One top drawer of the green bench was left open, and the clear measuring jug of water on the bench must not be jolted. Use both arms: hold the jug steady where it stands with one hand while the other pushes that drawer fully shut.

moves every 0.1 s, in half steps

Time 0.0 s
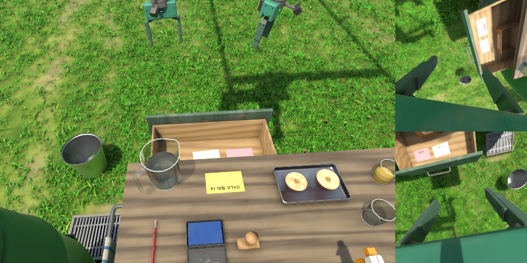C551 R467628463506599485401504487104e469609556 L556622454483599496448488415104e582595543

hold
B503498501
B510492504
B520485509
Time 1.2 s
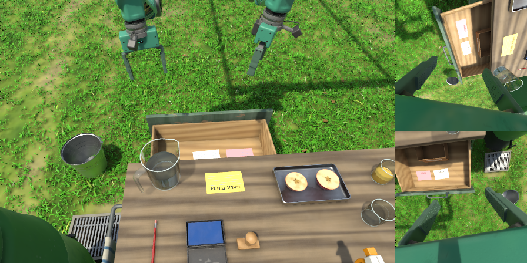C551 R455628410508599486403504475104e448609507 L545622414484599494459488409104e561595508

B543468519
B536473516
B527480512
B517487508
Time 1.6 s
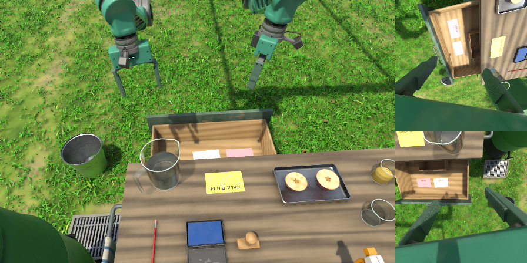C551 R453628392508599486404504471104e440609487 L542622399484599493463488408104e554595492

hold
hold
hold
hold
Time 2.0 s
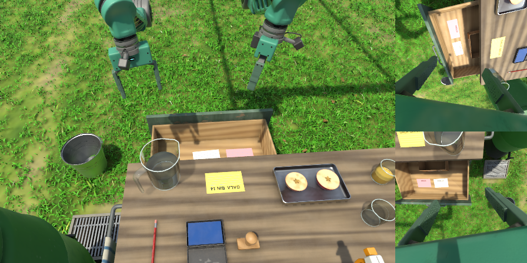C551 R453628392509599486405504470104e440609484 L543623399484599494464488408104e553595491

hold
hold
hold
R500502500 L500502500
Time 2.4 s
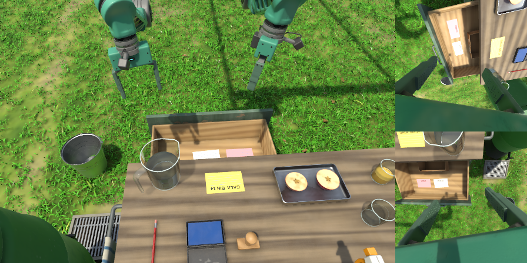C551 R453628392509599486405504470104e440609484 L543622399484599493464488408104e553595491

R500510500e500510500 L500510500e500510500
R500520500e500520500 L500520500e500520500
R500532500e500532500 L500534500e500534500
R500542500e500542500 L500542500e500542500
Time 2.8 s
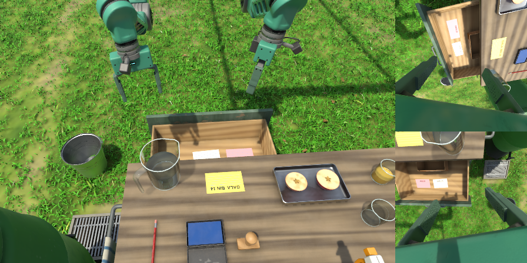C551 R453633392509599486405504470104e440613484 L543627399484599493464488408104e553599491

R500552500e500550502 L500552500e500550502
R500558500e500554502 L500558500e500554502
R500556500e500554502 L500556500e500554502
R500554500e500554500 L500554500e500552500
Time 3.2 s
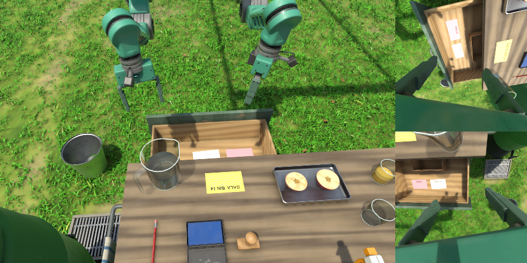C551 R453644392509599486405504470104e440623485 L543638399484599493464488408104e553609491

R500552500e500552500 L500552500e500552500
R500552500e500552500 L500554500e500552500
R500550500e500550500 L500550500e500550500
R500550500e500550500 L500548500e500550500
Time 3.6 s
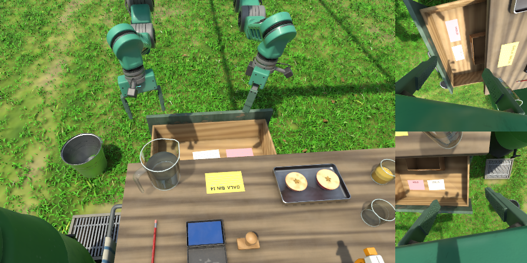C551 R453653392509599486405504470104e440633485 L543647399484599493464488408104e553619491

R500550500e500550500 L500548500e500550500
R500550500e500550500 L500550500e500550500
R500548500e500548500 L500550500e500548500
R500544500e500546500 L500546500e500546500
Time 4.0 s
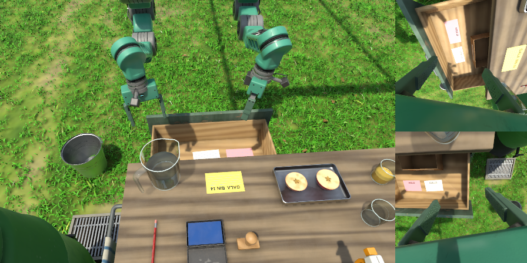C551 R453663392509599486405504470104e440642485 L543658399484599493464488408104e553628491

R500544500e500546500 L500544500e500546500
R500548500e500548500 L500546500e500546500
R500546500e500546500 L500546500e500546500
R500546500e500546500 L500546500e500546500
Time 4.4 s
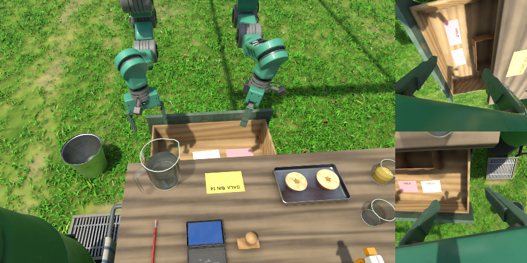C551 R453672392509599486405504470104e440651485 L543666399484599493464488408104e553637491

R500544500e500544500 L500544500e500546500
R500546500e500546500 L500544500e500546500
R500544500e500544500 L500542500e500544500
R500538500e500540498 L500536500e500540500
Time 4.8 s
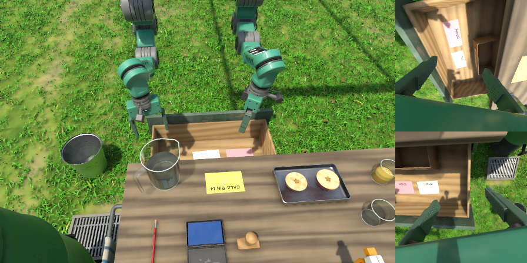C551 R453681392509599486405504470104e440660485 L543675399484599493464488408104e553646491

R500528500e501534496 L500528500e501534498
R500514500 L500516500
R500504500e501508498 Le501508498
Re500500500
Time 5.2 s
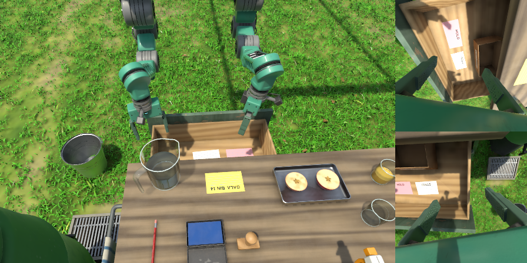C551 R453683392509599486405504470104e440664484 L543677399484599493464488408104e553650491

hold
hold
R495492487498496499460 L493502514497506497460
R489482472495492497460 L487504530492514494460e493526531
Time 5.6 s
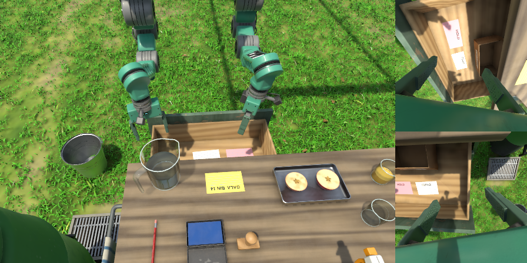C551 R453682390509598485405504469104e440664484 L542677400485599493461487409104e553651492

R481468453493486496460e499496480 L477506549489524488460e491542547
R476462444491484496500 L469510559487530487500
R474454434488482495500 L466508566486534485460
R473454432488482495500 L466510566486534485460
